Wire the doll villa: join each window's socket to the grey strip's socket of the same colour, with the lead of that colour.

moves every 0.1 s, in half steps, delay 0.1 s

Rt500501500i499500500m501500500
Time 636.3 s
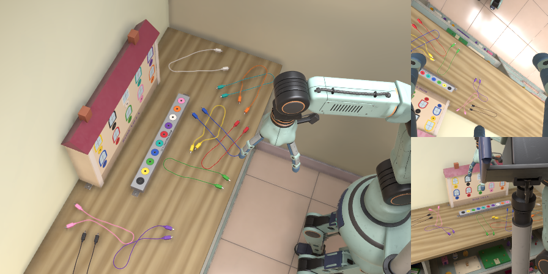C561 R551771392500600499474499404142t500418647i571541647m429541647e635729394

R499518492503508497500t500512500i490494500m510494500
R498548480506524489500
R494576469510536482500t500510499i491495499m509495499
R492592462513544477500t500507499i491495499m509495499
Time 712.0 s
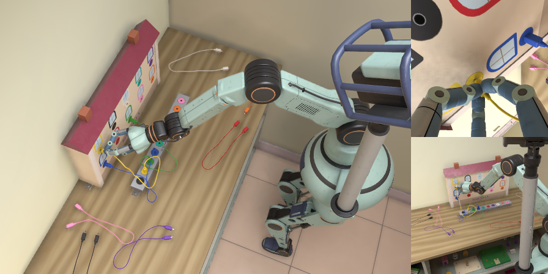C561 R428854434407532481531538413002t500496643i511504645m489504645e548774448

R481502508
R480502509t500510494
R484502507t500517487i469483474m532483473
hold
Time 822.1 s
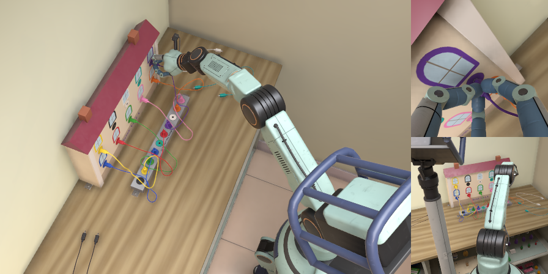C561 R465853526433560542566575497002t500496642i511504645m490504645e548782431

R482504506
R482504506
Rt500517487i469483475m531483474
hold
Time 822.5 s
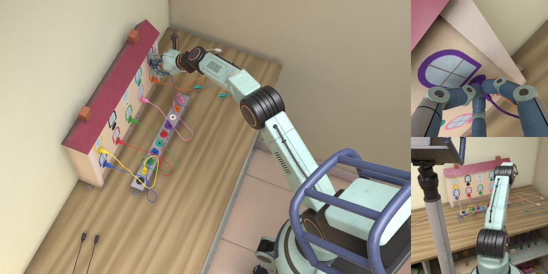C561 R464853526433561542566575496002t500497642i511506644m489505645e548783432

hold
R492504504t500508494i483490489m518491489
R500504500t500500501i499500500m501500500
R501502498t500497500i501501500m499501500
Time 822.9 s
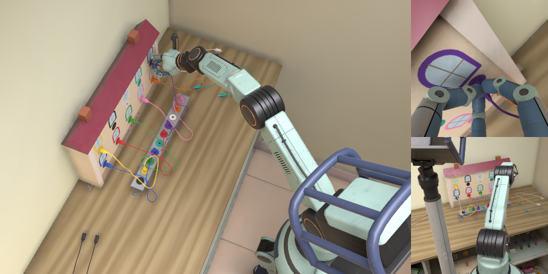C561 R464853526433561542566575497003t500497642i512505645m489505645e548782431

R500502500t500496500i503503500m497502500
Rt500490501i505504500m495504500
R501502498t500488503i506505501m493505501
R504498498t500489504i506504502m496503502
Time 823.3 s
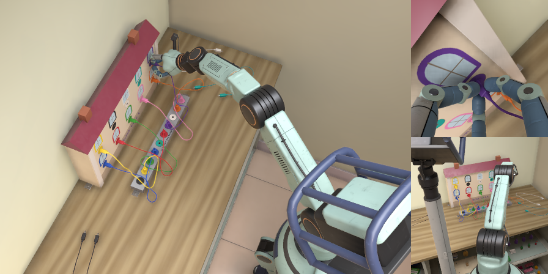C561 R464853526433561542566575497017t500487643i517509645m484509645e548781431

R511494496t500493503i501501501
R524490486
R536484478501500498500t500498501
R539482475505492494500
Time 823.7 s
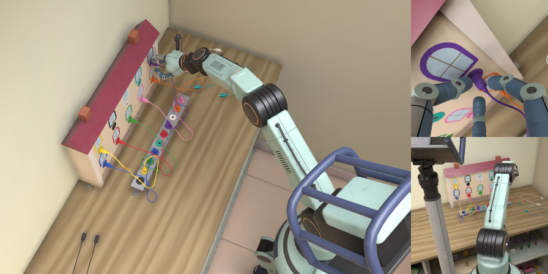C561 R468851524433560543565576497025t500481646i518511646m482510647e550778430

R536484472509480486500
R530488473513468477500
R527488473518458471500
R527490470522452466500
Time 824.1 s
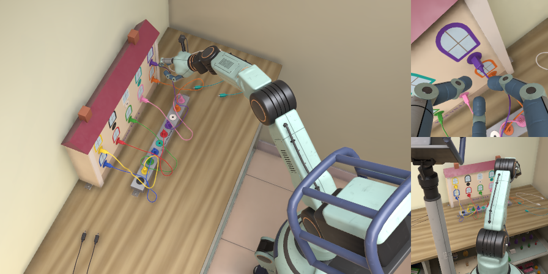C561 R476848517434566535574564520025t500480647i518510646m482510647e554769427

R527490467525448466500
R523492465524444468500
R520492462524442468500
R519496461524444468500
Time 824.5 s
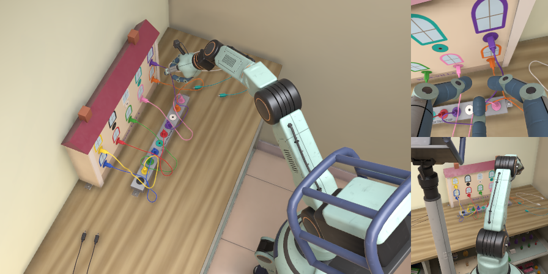C561 R482846509440576523570538560025t500480647i518510646m482510647e556764424

R514496460522444469500
R513496459522442469500
R511498458521442471500
R509500458521440471500
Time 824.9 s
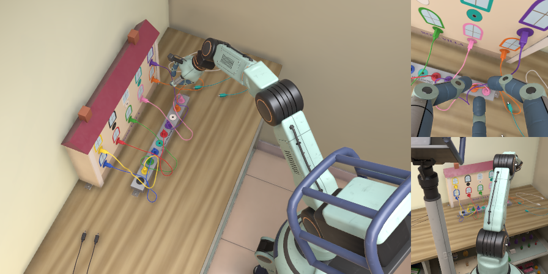C561 R485846501449585515548514587025t500480647i518510646m482510647e556762422

R507500457518440471500
R505502455518440471500
R503502456519440474500
R503504456519440474500
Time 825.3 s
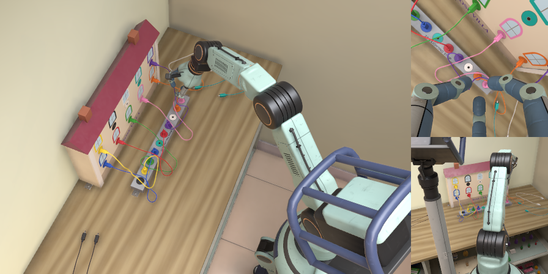C561 R487847490464593508499491600025t500480647i518510646m482510647e554759417

R501506454517438473500
R498506455516438474500
R497504456516438474500
R495506455516438474500
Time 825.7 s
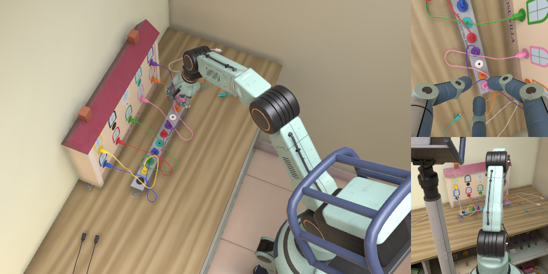C561 R487848482477597507458483589025t500480647i518510646m482510647e552757413

R495508455514438473500
R495508455514438473500
R495508455514440473500
R494508454514438473500
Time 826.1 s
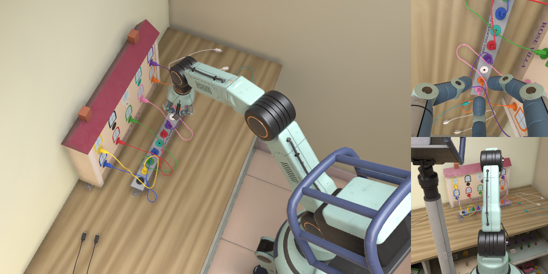C561 R487850471494599513416488553025t500480647i518510646m482510647e547755406

R492510452513438472500
R491510454512438473500
R491510454513438472500
R491510454513438472500
